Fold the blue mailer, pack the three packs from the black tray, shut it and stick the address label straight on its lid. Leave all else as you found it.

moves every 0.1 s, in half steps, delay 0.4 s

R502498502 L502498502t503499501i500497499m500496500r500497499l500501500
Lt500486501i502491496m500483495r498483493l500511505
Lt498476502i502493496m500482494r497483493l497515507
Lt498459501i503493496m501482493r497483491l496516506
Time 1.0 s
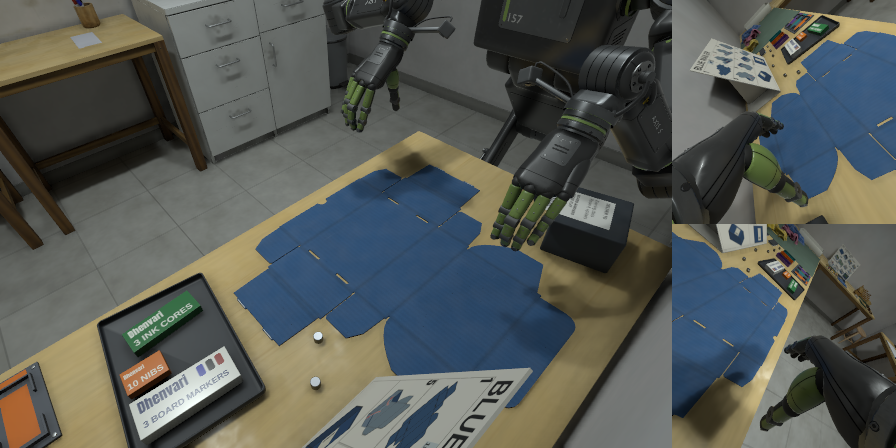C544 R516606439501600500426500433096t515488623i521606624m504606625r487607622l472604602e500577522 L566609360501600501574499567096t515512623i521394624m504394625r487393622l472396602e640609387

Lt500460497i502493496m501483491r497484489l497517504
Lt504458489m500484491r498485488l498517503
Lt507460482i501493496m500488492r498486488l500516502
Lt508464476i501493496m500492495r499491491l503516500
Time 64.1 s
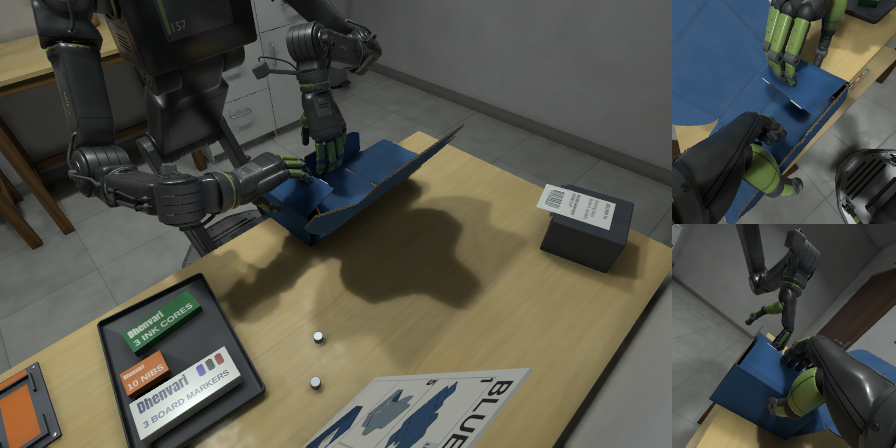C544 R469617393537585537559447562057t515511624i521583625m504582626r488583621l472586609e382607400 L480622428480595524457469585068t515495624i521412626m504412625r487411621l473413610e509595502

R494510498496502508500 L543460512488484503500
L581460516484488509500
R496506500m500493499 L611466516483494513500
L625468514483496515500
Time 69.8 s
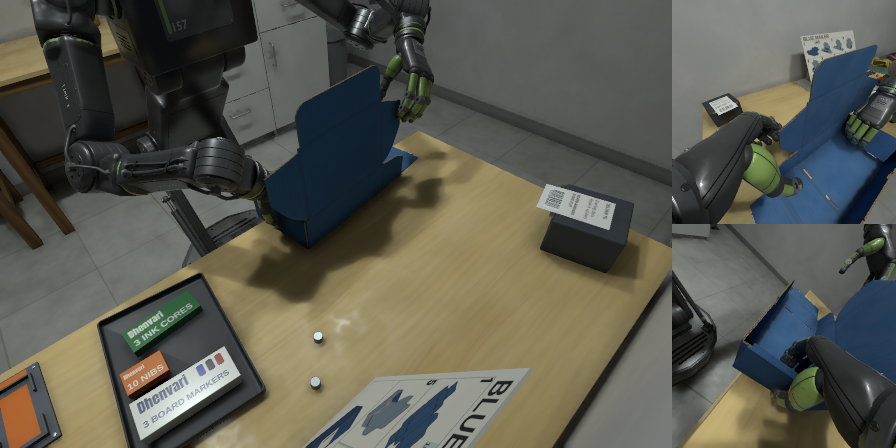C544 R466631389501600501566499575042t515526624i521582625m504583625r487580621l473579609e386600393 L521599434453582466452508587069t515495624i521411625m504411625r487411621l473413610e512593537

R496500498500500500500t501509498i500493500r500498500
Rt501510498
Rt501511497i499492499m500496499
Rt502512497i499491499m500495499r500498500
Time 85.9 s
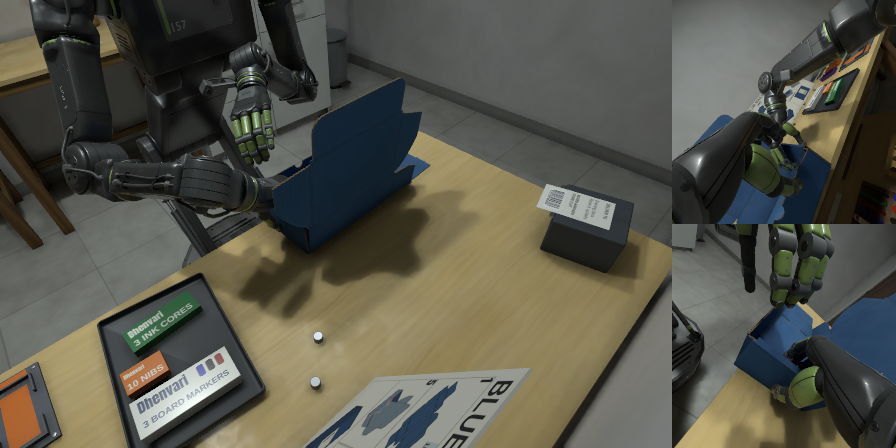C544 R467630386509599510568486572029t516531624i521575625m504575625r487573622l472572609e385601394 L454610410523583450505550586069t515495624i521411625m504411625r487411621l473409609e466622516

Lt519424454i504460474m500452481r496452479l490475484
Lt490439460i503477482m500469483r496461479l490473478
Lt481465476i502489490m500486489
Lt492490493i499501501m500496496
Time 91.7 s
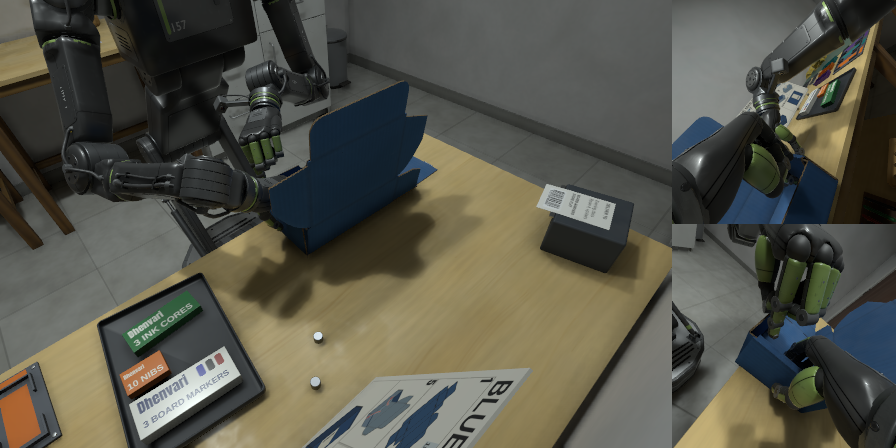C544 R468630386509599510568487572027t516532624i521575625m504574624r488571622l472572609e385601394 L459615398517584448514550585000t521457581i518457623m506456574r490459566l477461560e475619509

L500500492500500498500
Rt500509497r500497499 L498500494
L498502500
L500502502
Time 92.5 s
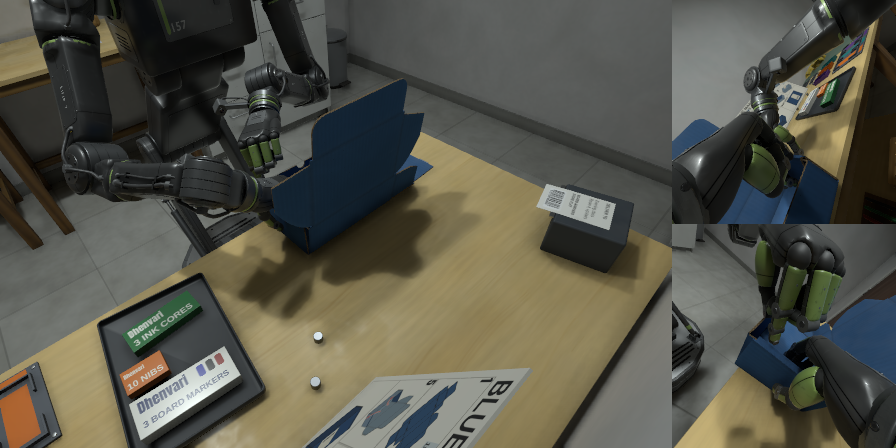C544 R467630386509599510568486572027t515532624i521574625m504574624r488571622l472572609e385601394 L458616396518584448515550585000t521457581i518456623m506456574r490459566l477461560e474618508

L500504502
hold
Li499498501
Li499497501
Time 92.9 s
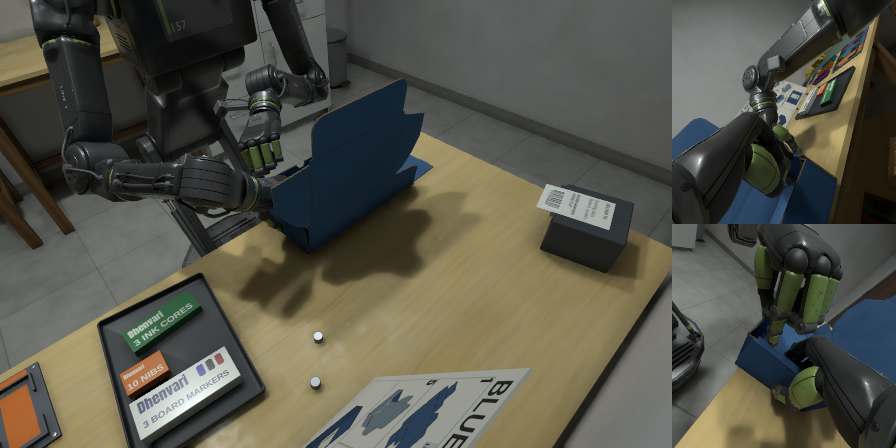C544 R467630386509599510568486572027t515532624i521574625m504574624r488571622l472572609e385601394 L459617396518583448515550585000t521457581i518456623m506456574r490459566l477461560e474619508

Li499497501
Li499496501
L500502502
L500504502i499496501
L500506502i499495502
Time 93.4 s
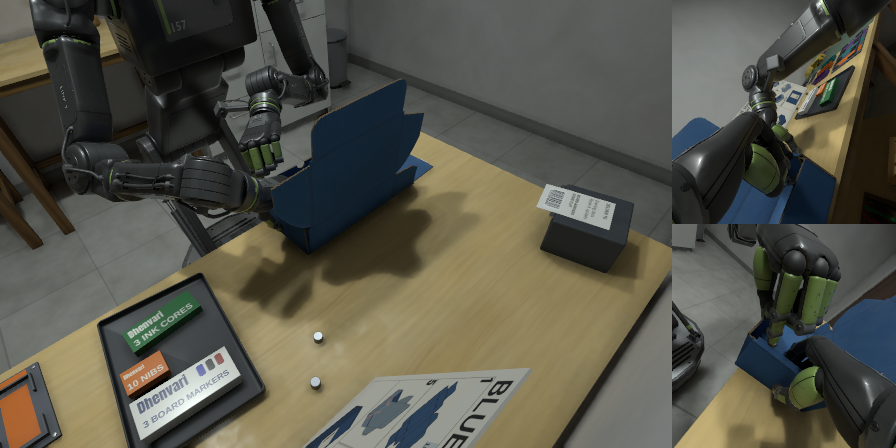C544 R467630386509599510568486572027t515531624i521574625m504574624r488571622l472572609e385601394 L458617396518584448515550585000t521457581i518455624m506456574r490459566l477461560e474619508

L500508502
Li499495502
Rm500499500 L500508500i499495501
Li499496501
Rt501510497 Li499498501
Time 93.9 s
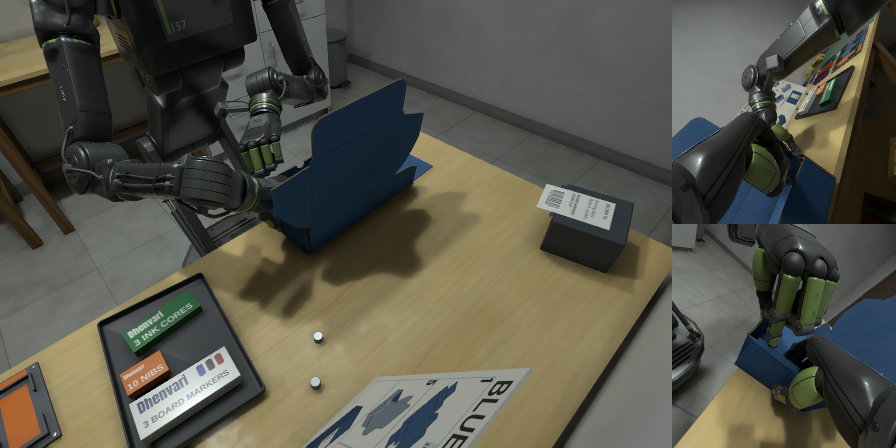C544 R467630386509599510568487572027t515531624i521574625m504573624r488571622l472572609e385601394 L458618396518583447515551585000t522457581i517452624m506456574r490459566l477461560e474619509

Rt501510498
Li500501500
Ri499495500 Li499499500
L500508502
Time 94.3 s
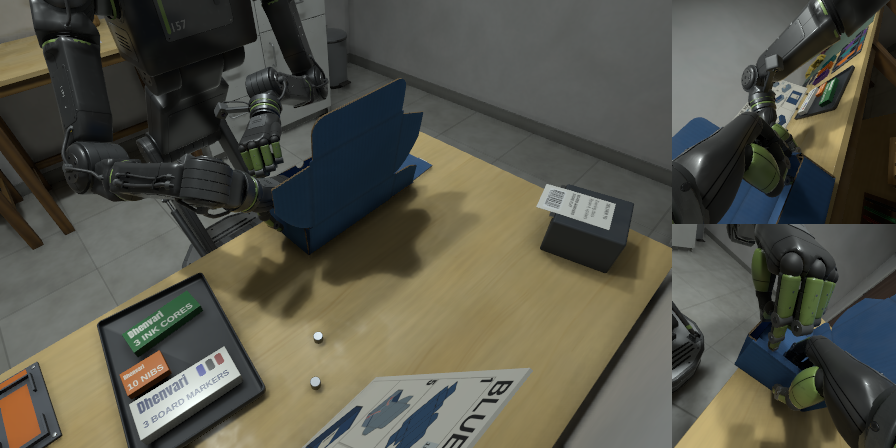C544 R467630386509599510568487572028t515531624i521574625m504574624r488571622l472572609e385601394 L458618396518583447515551585000t522456581i517450625m506456574r490459566l477461560e474619509

L500510502
L500512502
Rt502510497
L500514502i499497501
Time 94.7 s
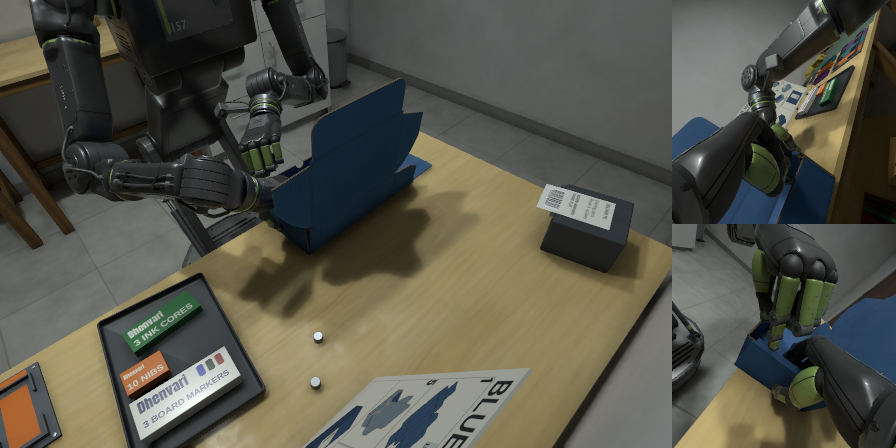C544 R467630386509599510568486572027t515531624i521574625m504573624r488571622l472572609e385601394 L458618396518583447515551585000t522456581i517451625m506456574r490459566l477461560e474619509

Rt502511497i500494499m500498500l500499500
Li499498501
Li499500500
Rm500499500 Li500501500
hold
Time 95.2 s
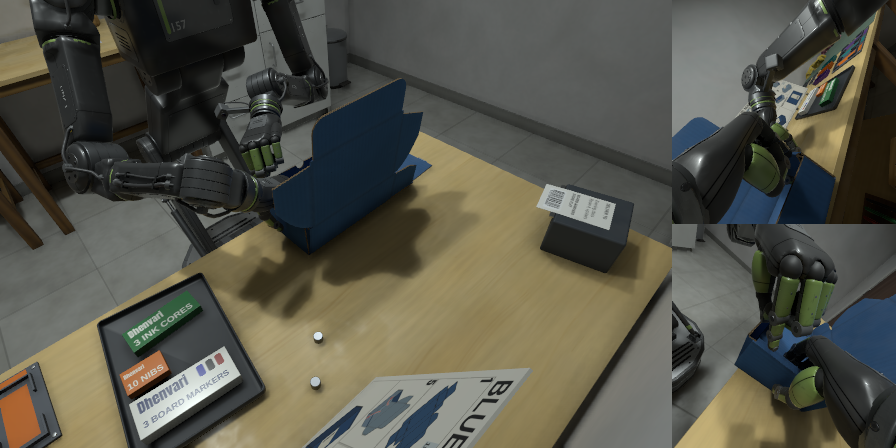C544 R467630386509599510568487572027t515531624i521573625m504573624r488570622l472572609e385601394 L458618396518583447515551585000t522456581i517450625m506456574r490459566l477461560e474619509

Li500502499
hold
L502516500
L502520500i500503499
Li500503499
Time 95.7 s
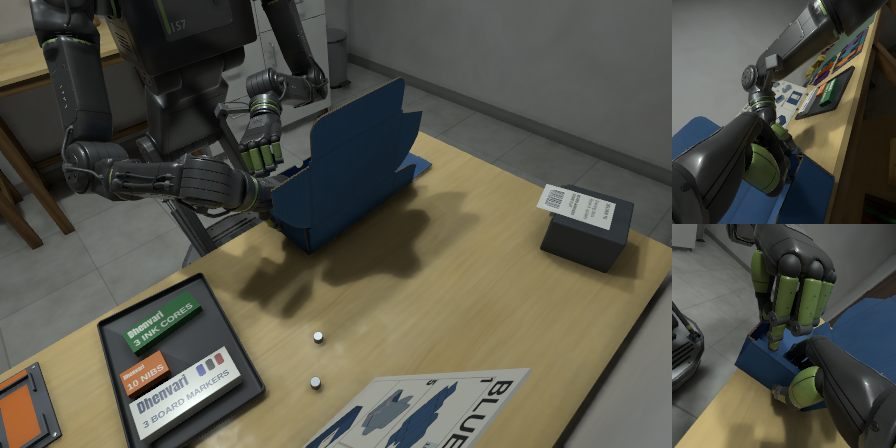C544 R467630386509599510568486572027t515531624i521573625m504573625r488570622l473571609e385601394 L458618396518583447515551585000t522456581i517450625m506456574r490459566l477461560e474619509

L502524500i500504499
L502524500
hold
L502524500i501505498
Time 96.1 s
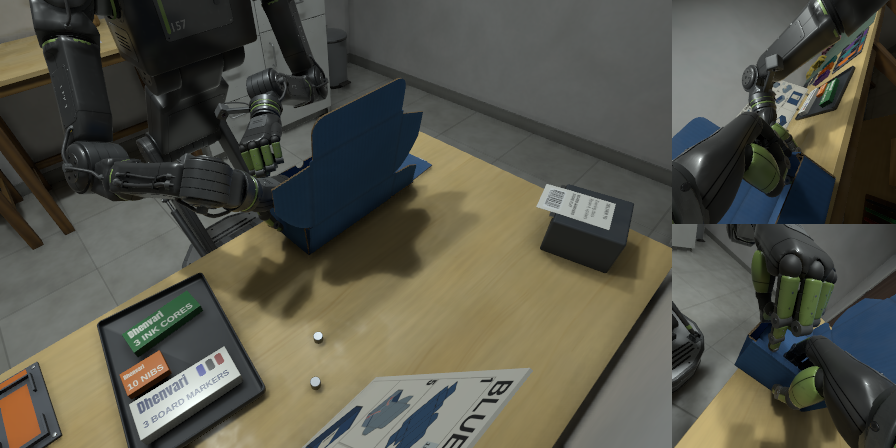C544 R467630386509599510568487572027t515531624i521573625m504573625r488570622l473571609e385601394 L458618396518582446515552584000t522456581i517449625m506456574r490459566l477461560e474619509

hold
Li501506498
Rt500499500i500504500m500503500r500504500l500505500 Li501505498
Rt500499500i499506500m500504500r501505501l501502500 Li501506498
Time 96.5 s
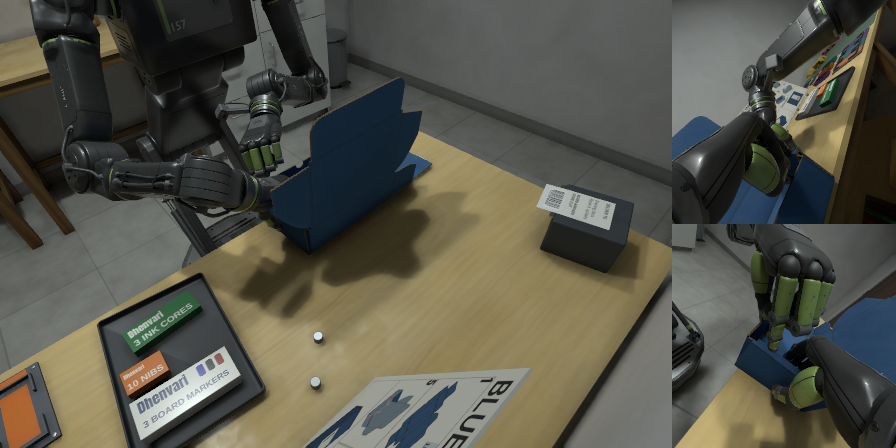C544 R467630386509599510568487572027t515531624i521573625m504573625r488570622l473571609e385601394 L458618396518582446515552584000t522456581i517449625m506456574r490459566l477461560e474619510

Rt500501500m501505501r501505501
Rt500502500i499506500m501505501r501505501l502500500 Li501507498
Ri500506500m501505501r500505500
Ri500506500m500504500
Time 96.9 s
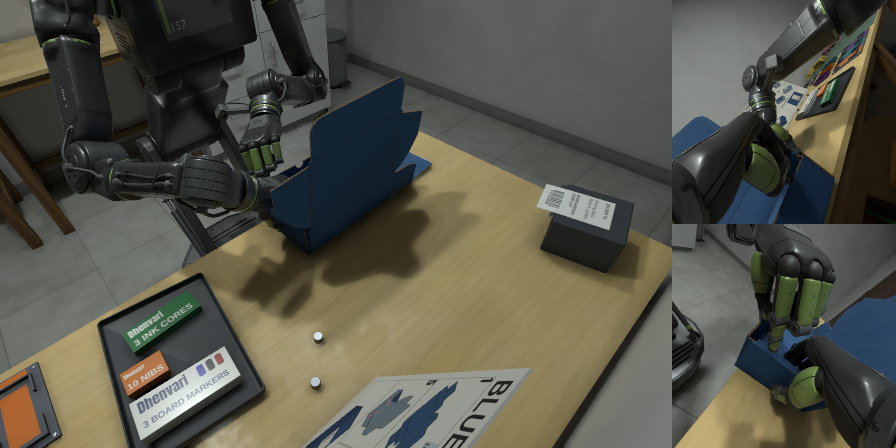C544 R467630386509599510568486572032t514529625i520576625m504575625r488573622l473574609e385601394 L458618397518582446515552584000t522456581i517449625m506456574r490459566l477461560e474619510

Ri501505500m499503499r500504500l501501500 Li501509497
Ri501504500m498502499r500504500
Rm498502499r500504500 Li502509497
Rm498503499r500504500l500501500
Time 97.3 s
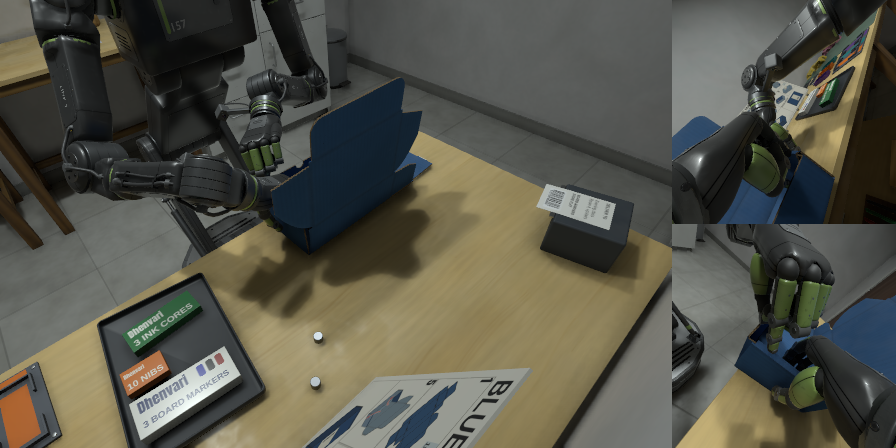C544 R467630386509599510568486572039t514529625i520584625m505582626r489579622l475574609e385601394 L458618396518582446515552584000t522456581i517450625m506456574r490459566l477461560e474619510

Rm499503499r500504499 Li502509497
Rm501504500
Rm502504500r499503499
Ri500499500m501502500 Li501509496
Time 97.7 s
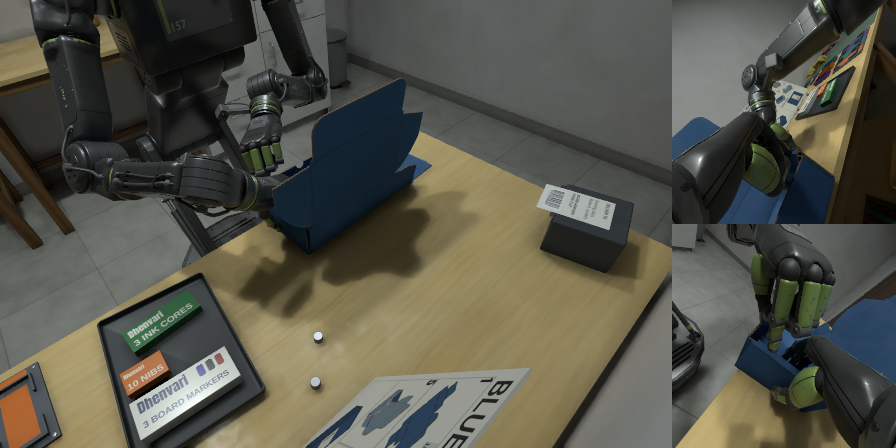C544 R467630386509599510568487572042t514529625i521587625m503585624r489584622l475575609e385601394 L459618396518582446515552584000t522456581i517451625m506456574r490459566l477461560e474619509

Ri500498500 Li501510496
Rm500499501r500501500 L500526502
Ri499497501 L500528500
Ri499498501 L500530500i502511496
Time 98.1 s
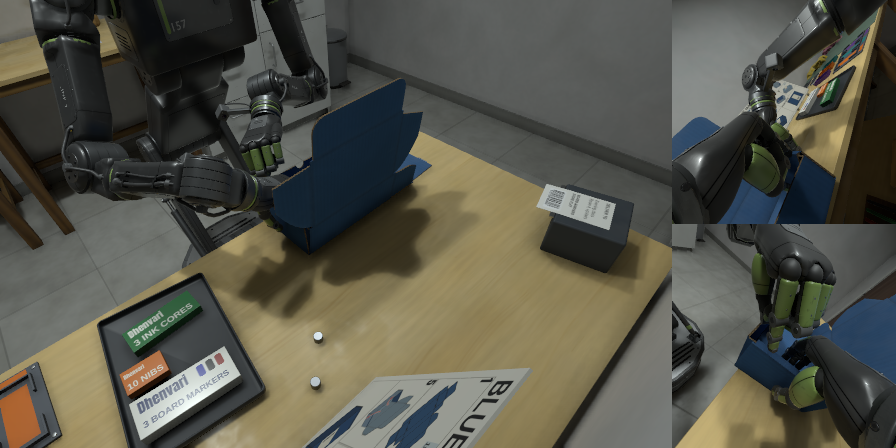C544 R467630386509599510568487572045t514529625i521588625m504589624r488588621l475575609e385601394 L459618396518582446515552584000t522456581i517451625m506456574r490459566l477461560e474619509

L500532500
L500534500
L500536500
hold
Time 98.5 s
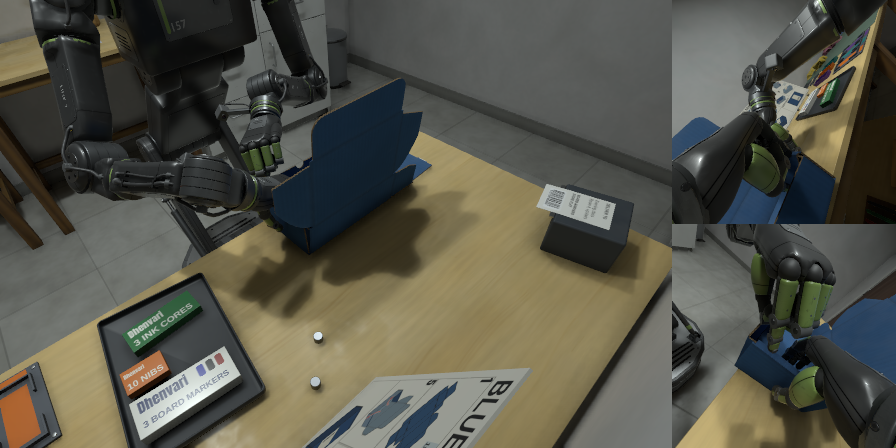C544 R467630386509599510568487572044t514529625i520587626m504589625r488588621l475575609e385601394 L458618396518582445515553584000t522456581i517451625m506456574r490459566l477461560e474619509

hold
Rt501500499i501505499m500495500r500495500l497498500
R502500500502498500500
Rm500495500r500495500l498497500
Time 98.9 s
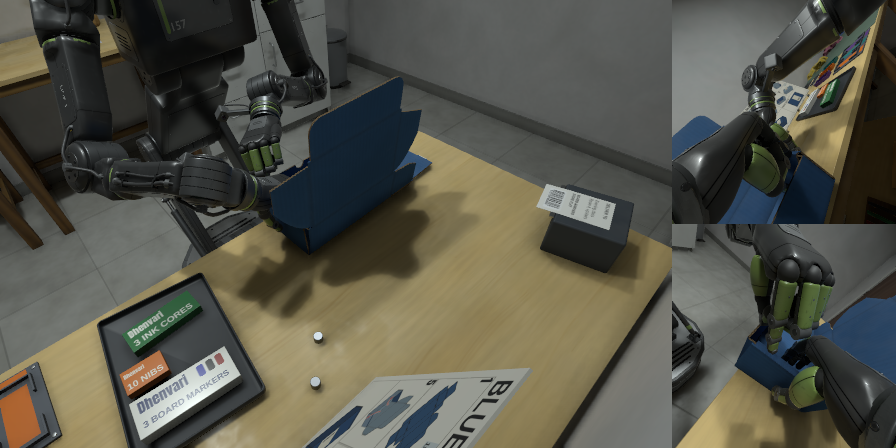C544 R467630386509599510568487572044t514529625i520586626m504588625r488588621l475575609e385601394 L458618396518582445515553583000t522456581i517451625m506456574r490459566l477461560e473619510

Rt501508498i500497500m500499500r500499500l499511500
R500500498t503525491i500487500m500496499l500512500
Rt505538483i500478499m501491498
R502500500t505539480i500479498m501489498
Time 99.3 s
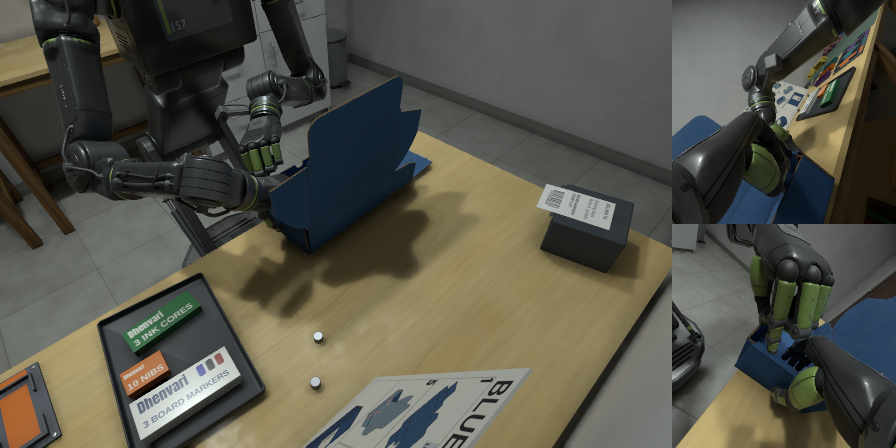C544 R467630386509599511567486573046t514527625i521591625m504585625r488584621l473573609e386600394 L458618396518582445515553583000t522456581i517451625m506456574r490459566l477461560e473619510

Rt505534483i500481497m500487498r500497500l500498500
Rt505527486i499482496m500486497r500495500l500496500
R504494502t505527486i499482496m500486497r500494500l500495500
Rt506528485i499482496m500486497r500495500l500496500
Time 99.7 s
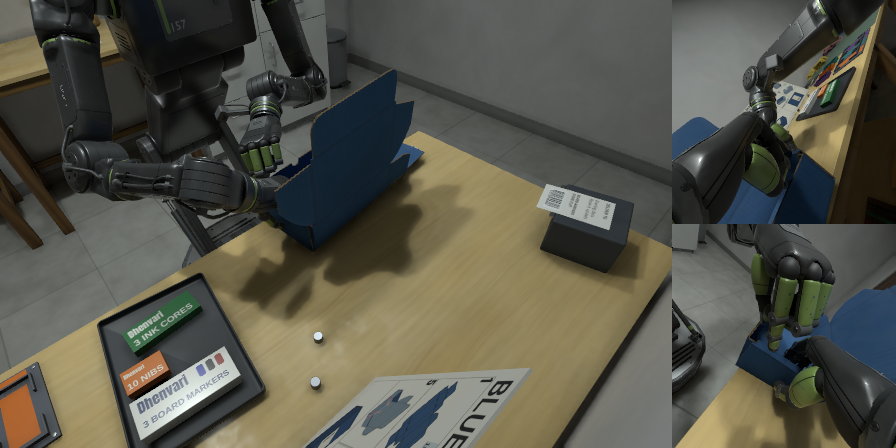C544 R467630386508599511567486573023t514542620i521579625m504581624r488583621l473585609e385601394 L458618396518582445515553583000t522456581i517451625m506456574r490459566l477461560e473619510

Rt506529485r500494499l500497500
Rt506530484
R504496502500502498500r500495499
hold
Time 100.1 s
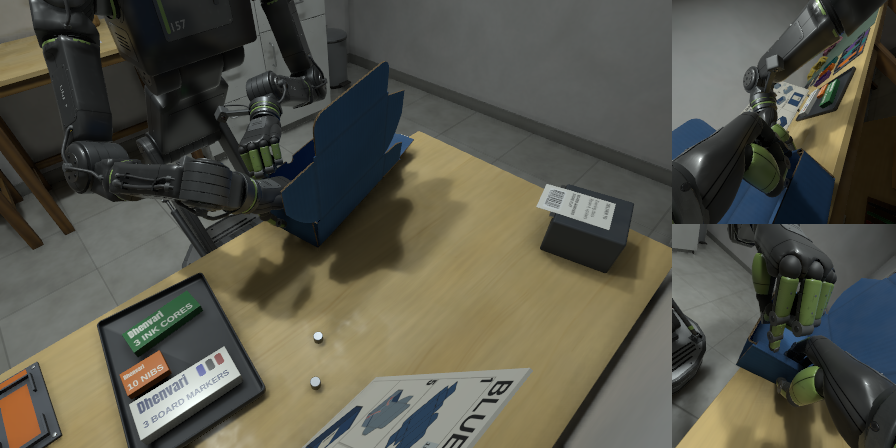C544 R467630386508599511567486573018t514543621i521575625m504577624r488579622l473579609e385601394 L458618396518582445515553583000t522456581i517451625m506456574r490459566l477461560e473619510

hold
R504496500500502500500 Li502512495
R502496498500504500500
Li502514494
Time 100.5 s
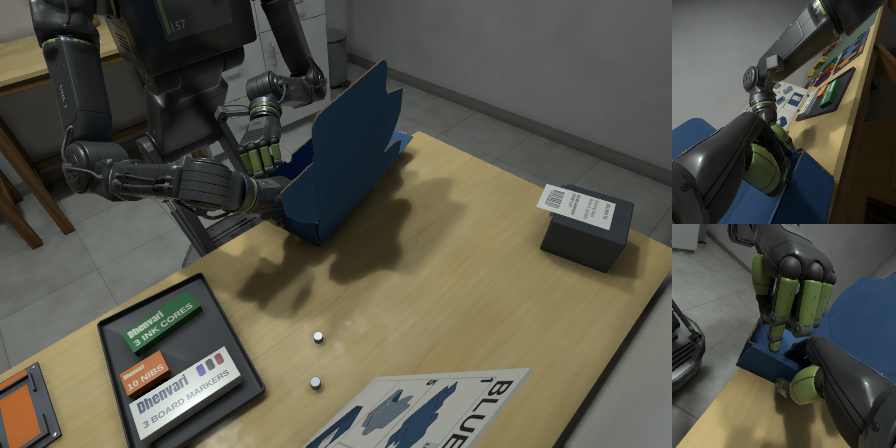C544 R467630386509599511567486572018t514543622i521575625m504577625r488578621l473578609e385601394 L458618396518582445515553583000t522456581i517450625m506456574r490459566l477461560e473619510

R500496498500504500500 L506534502
R500496496500506500500 Li503517493
R498496496t507528484m500487496 Li503518493
R498496494500506500500
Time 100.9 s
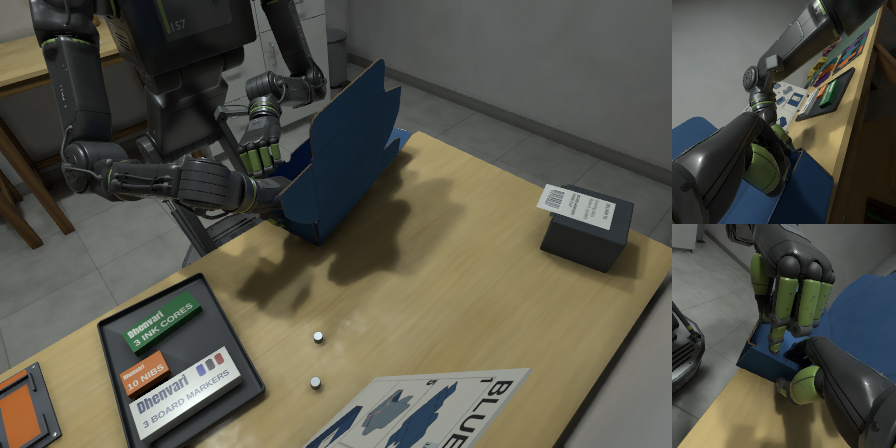C544 R467630386509599511568486572018t514543622i521575625m504577625r488578621l473578609e385601394 L458618396518582445515553583000t522456581i516448626m506456574r490459566l477461560e473619510

Li501518493
R500496498t507530484i499483496m500486496r500495499l500498500 Li501519492
hold
hold
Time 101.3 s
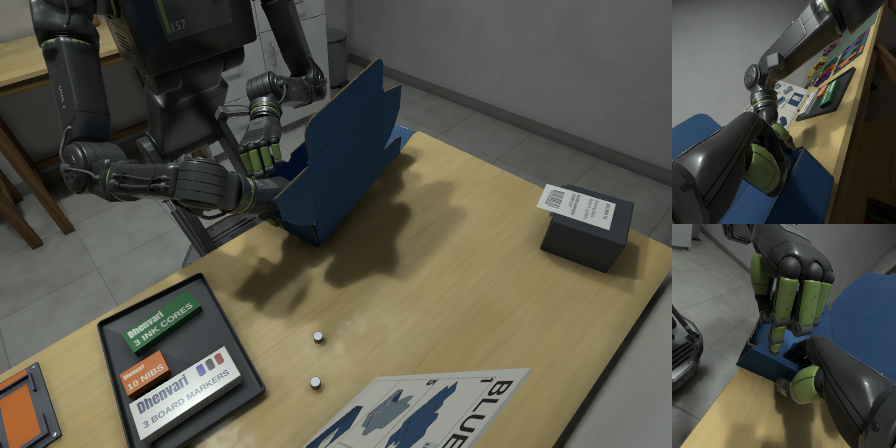C544 R466630385509599511570486570017t514543622i521575625m504577625r488578621l473578609e384601394 L458618396518581445515553583000t522456581i519448626m506456574r490459566l477461560e473619510

Li504519492
Li504519491
R502496500500502498500 L506534504i504520491
L508534506
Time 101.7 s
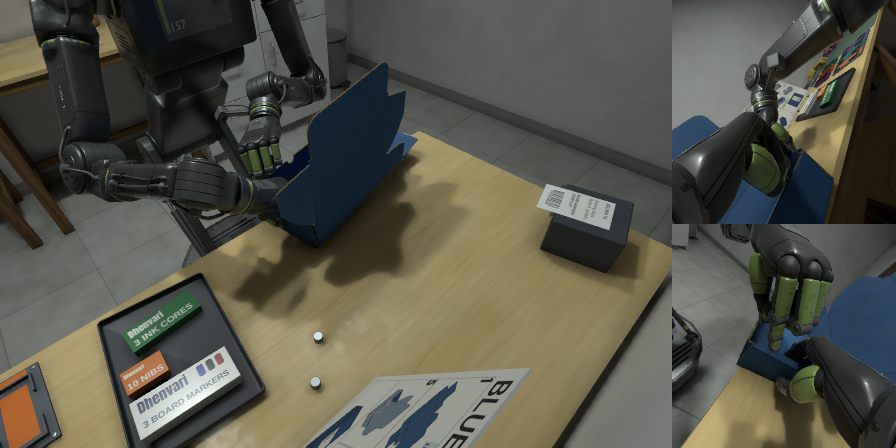C544 R466630385509599510571486569016t514544622i521574625m504576625r488578621l473577609e384601394 L458618396517581445515553583000t522456581i517450625m506456574r490459566l477461560e473619510

R502496502t506528485i499482496m500485496r500495499 L508536508
R504498502t506529484i499481495l500498500 L508536508i505520491
R504498502 L508536506i505521490
R504498502 L508536506
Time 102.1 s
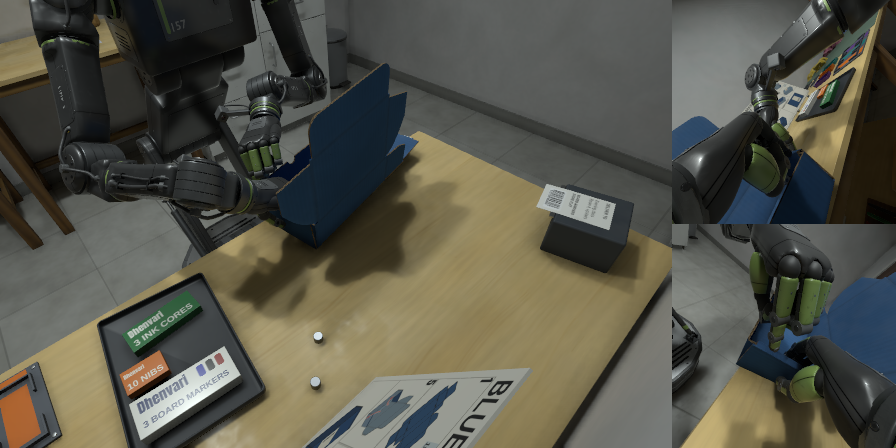C544 R466630385510599510571486569016t515544622i521574625m504576625r488578621l473577609e383601394 L458618396517581445515553583000t522456581i517450625m506456574r490459566l477461560e473619510

hold
hold
Rt501507498i500504500m500506500r500508500l500505500
Rt500499500i500516500m500514500r500517500l504499501
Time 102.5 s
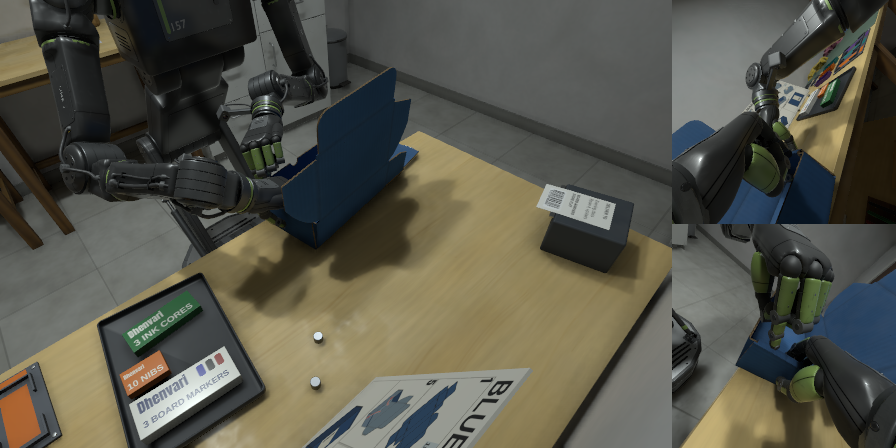C544 R467630386510599510571486569015t515544622i521573625m504575625r488577621l473577609e384601394 L459618397518581445515553583000t522456581i517452625m506456574r490459566l477461560e474619511

Rt500501500i499518500m500514500r501518500l507495501 Li505520490
Ri498518499m501515500r500513499l504498501
Rt500502499i500506499m500506499r500501500
Ri501497500m500499500r500496500l497503501
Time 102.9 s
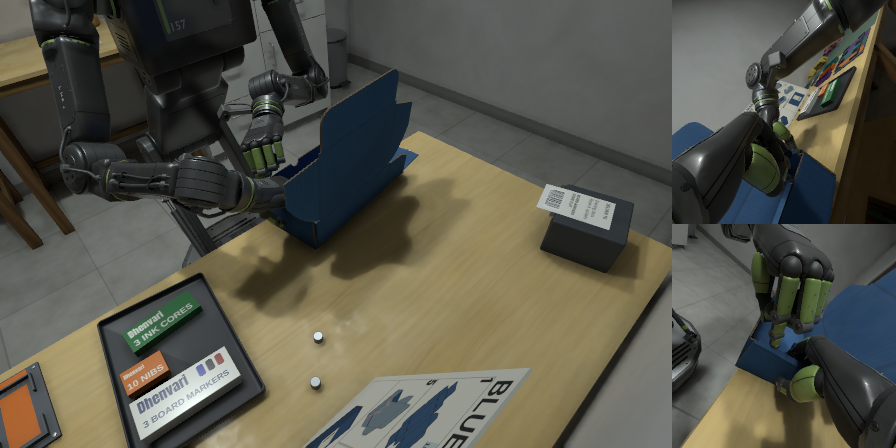C544 R467630385510599510571486569022t515543623i521579625m504581625r488584621l474580610e384601394 L459618397518581445515553583000t522456581i517452625m506456574r490459566l477461560e474619511

Ri501492501r500495500l494505500
L502536504
R500500500
hold
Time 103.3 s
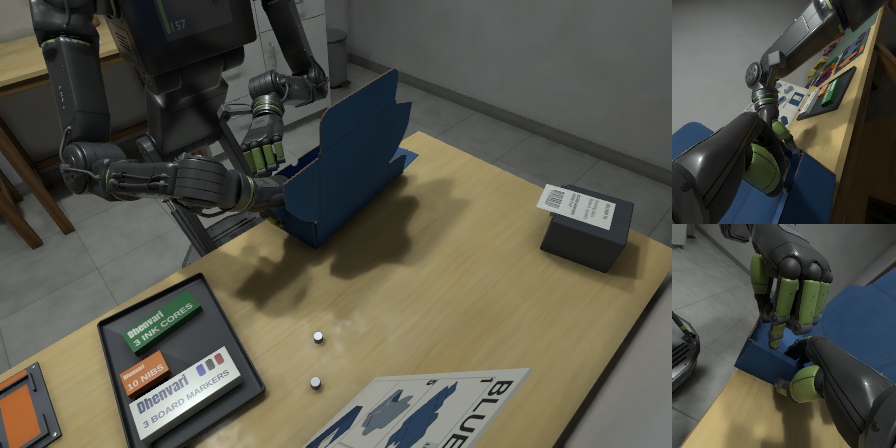C544 R467630386510599510571485569036t515542623i520592624m504592625r488593621l477580611e384601394 L459618397518581445515553583000t522456581i517452625m506456574r490459566l477461560e474619511

Rm500499500r500499500l501505499
Rl503504499
Ri500499499l503504499 Li505520490
Ri500498499l500503499
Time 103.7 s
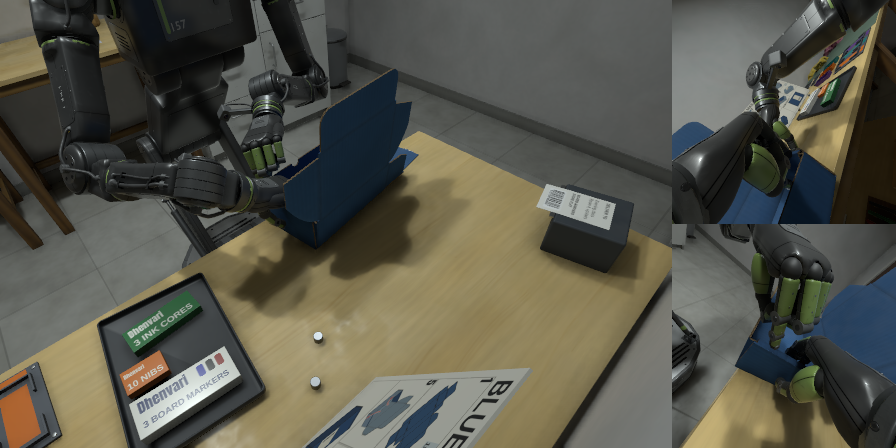C544 R467630386510599510571485569031t514542623i521587625m504589625r488591621l472585610e383602394 L459618397518581445515553583000t522456581i517452625m506456574r490459566l477461560e474619511

R502500500l498502500
R502502498i500497499
Ri500497500
R502500500
Ri500499502
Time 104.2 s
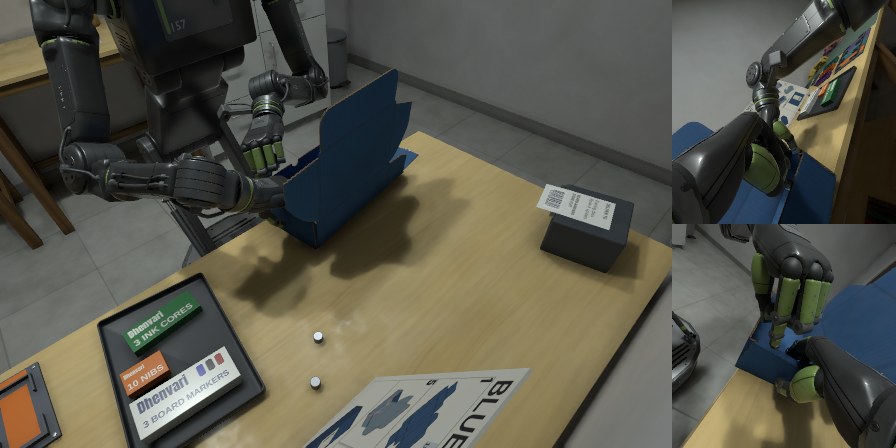C544 R467630386510599510571485569031t514542623i521586625m504589625r488590621l474590609e383602394 L459618397518581445515553583000t522456581i517452625m506456574r490459566l477461560e474619511

hold
Ri501489501m500487500r499487501l497497501
Ri502492502m499491503r497490503l497483504
Ri503482498m499485498r498483498
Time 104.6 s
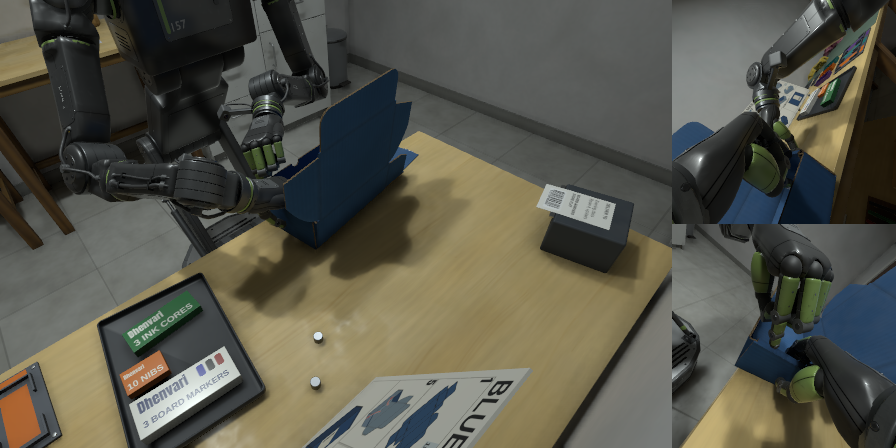C544 R467630385510599510571485569030t514542623i521585625m504589625r488590621l473591609e384601394 L459618397518581445515553583000t522456581i517452625m506456574r490459566l477461560e474619511

Ri503482497m499483495r498483497l499483502
Ri502482496m499483495r499483496l500485500
Ri499483495m500484494r500484495l501483499
Ri496484494m501485493r502484494l502484498
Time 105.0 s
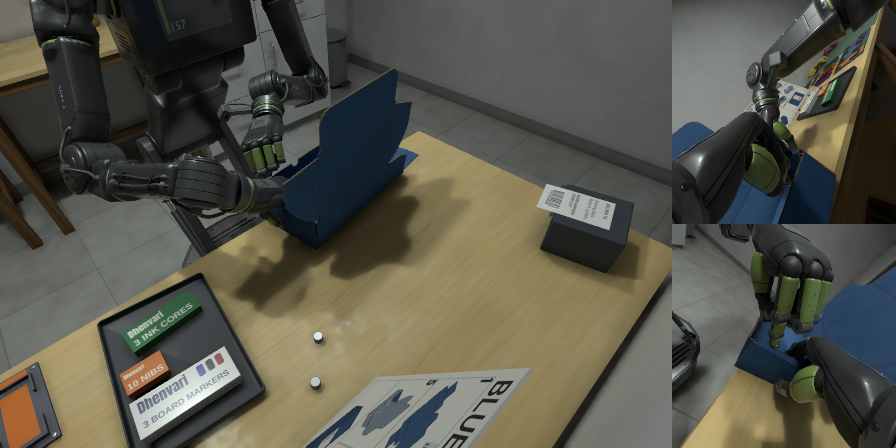C544 R467630386510599510571485569018t514542623i524573626m503576626r486576621l469577612e384601394 L459618397518581445515553583000t522456581i517452625m506456574r490459566l477461560e474619511

Rt500506498i496487495m502485492r503485494l504485497
hold
hold
hold
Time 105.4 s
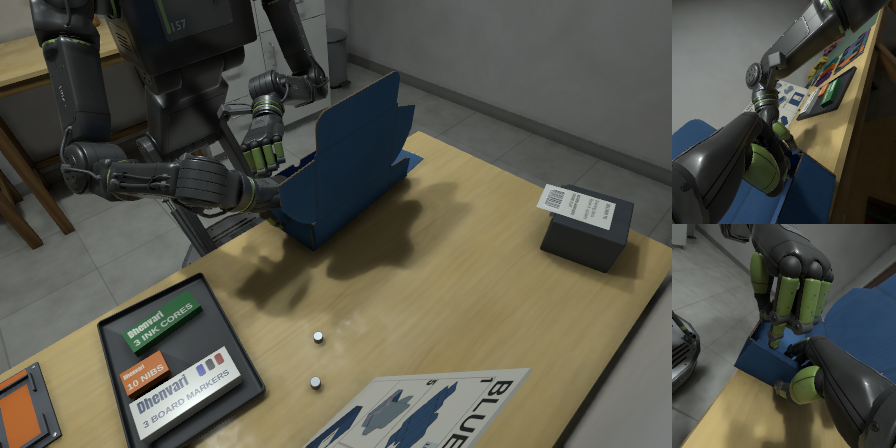C544 R467630386510599510571486569010t514536624i524561623m503562621r485562618l469562612e384601394 L459618397517581445515553583000t522456581i517452625m506456574r490459566l477461560e474619511

hold
R500504498 L504538504
hold
R500506498 L504540502
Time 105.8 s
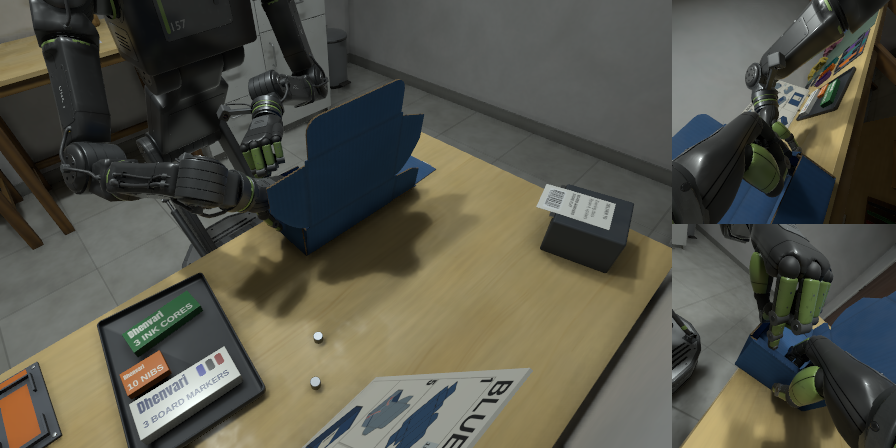C544 R467630386510599510571486569009t515533625i522558622m504557618r486555616l471554610e384601394 L459618397517581445515553583000t522456581i517452625m506456574r490459566l477461560e474619511

R502508498 L504542502
R502508500 L504544502
R500510500
R500512498 L502546502
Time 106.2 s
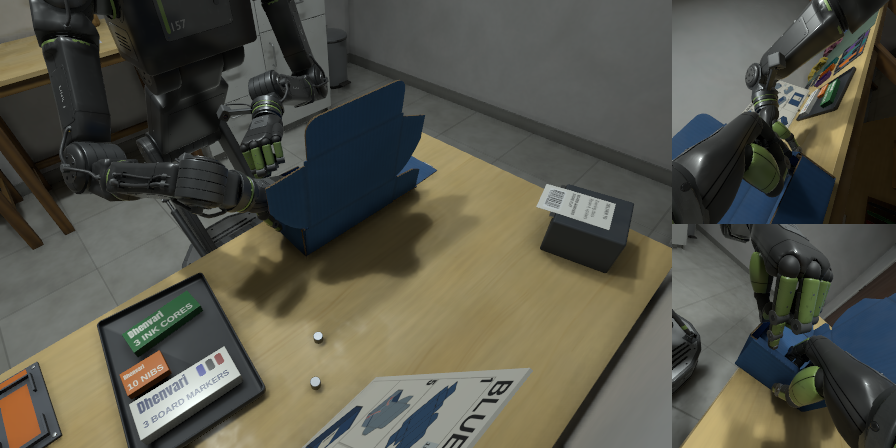C544 R467630386510599510571486569009t515533625i522558622m504556618r486555615l471553610e384601394 L459618397517581444515554583000t522456581i517452625m506456574r490459566l477461560e474619511

L502548502i505521490
R502512498
hold
L504546500
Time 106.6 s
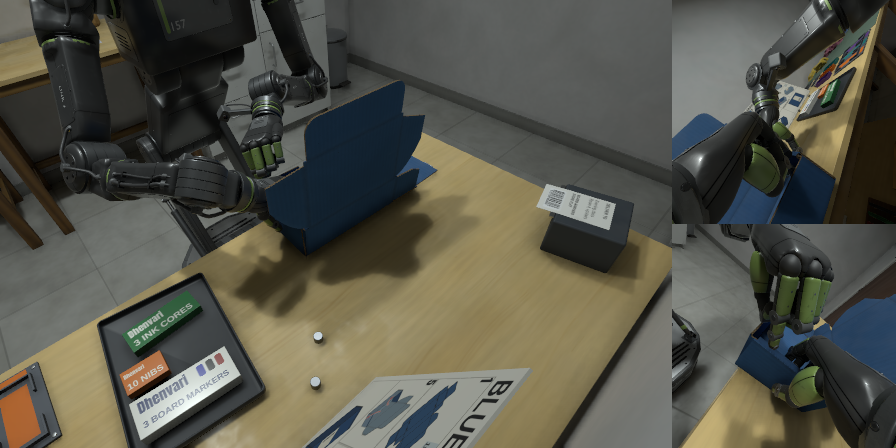C544 R467630386510599510571486569010t515532625i522557622m504556618r486554615l471553610e384601394 L459618397518581444515554583000t522456581i517452625m506456574r490459566l477461560e474619511

hold
Rt500511497i499507503m500511507r501510507l500505500
Rt502527490i498499501m500507506r501508506l501511500
Rt505540481i498490497m501501504r501505504
R504508502t505540479i499480492m501494499r501498500l501505499
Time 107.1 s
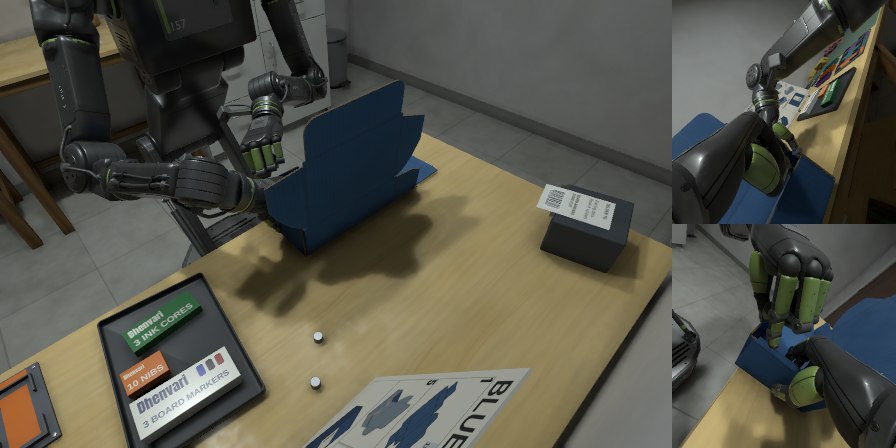C544 R467630386510599510571486569010t515532625i522557622m504556617r486554615l471553610e384601394 L459618397518581444515554583000t522457581i517453624m506456574r490459566l477461560e474619511

Rt505537480i499477490m501491497r501495499 Li504520490
Rl500498499
R504508502m500491496r500494498 Li504519490
Rr500494498
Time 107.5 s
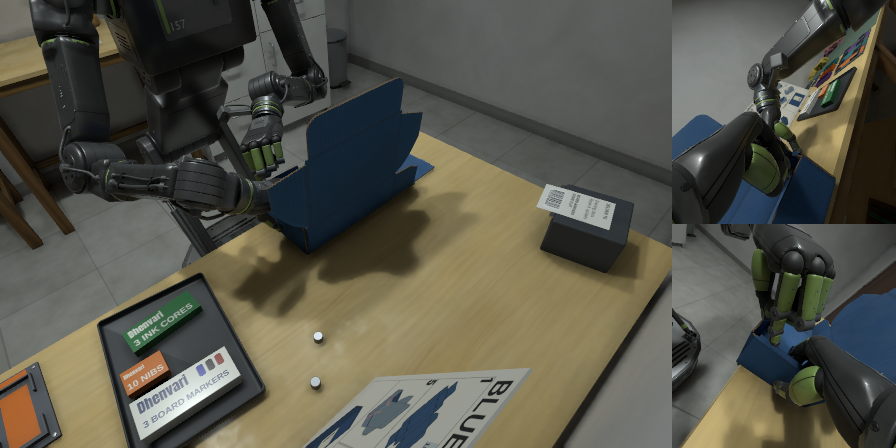C544 R466631385510599510571486569009t516539623i521563624m504563624r487563621l472563610e383602394 L459618397518581444515554583000t522457581i517454624m506456574r490459566l477461560e474619511

Rl501499500 Li504518490
Li504518491
Li504518491
Li504519490
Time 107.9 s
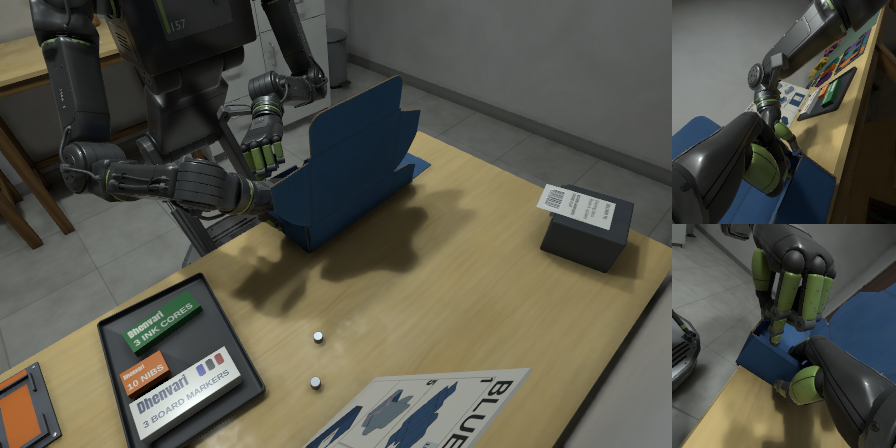C544 R467631385510599510571486569008t515539623i522562624m504562624r487562621l472562609e383602394 L459618397518581444515554583000t522457581i517453624m506456574r490459566l477461560e474619511

Li504518491
hold
R504506502i498477490r501494498l500499500 L502542500
R504504502 L502534500
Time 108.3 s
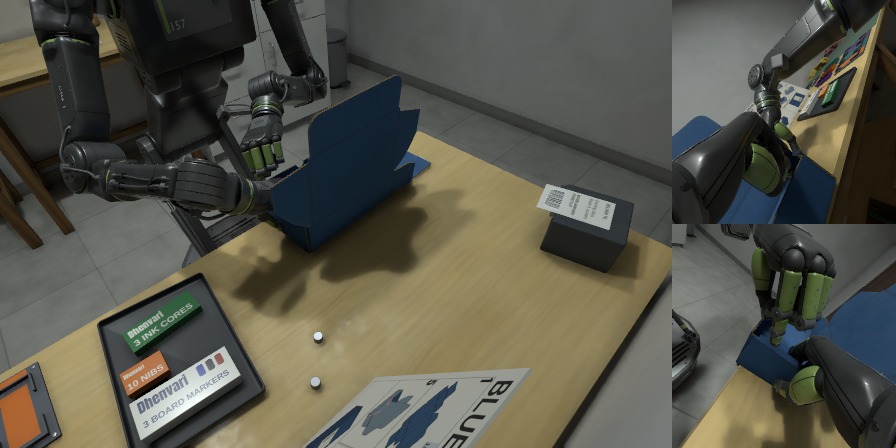C544 R467631385510599510571486569008t515539624i522562624m504562623r487562621l473562609e384602394 L459618397518581444515554583000t522456581i517453624m506456574r490459566l477461560e474619511

L502528500
R504502500 L502522502
R504500500 L502516502
R504498500t505535481i500477489 L502510504
L500510504
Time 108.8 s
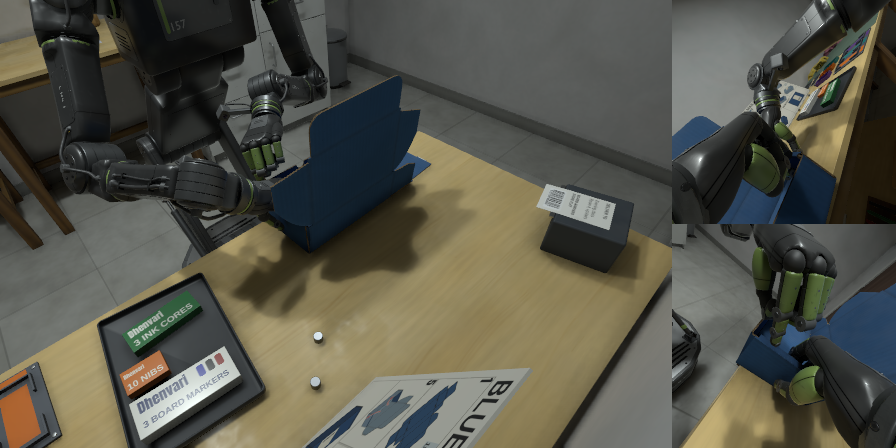C544 R467631385510599510571486569007t515539623i520561624m504562623r488561621l472562609e383602394 L459618397518582445515553584000t522456581i517454624m506456574r490459566l477461560e474619510

R504498500500502500500
hold
Ri503476489 Li503514493
hold
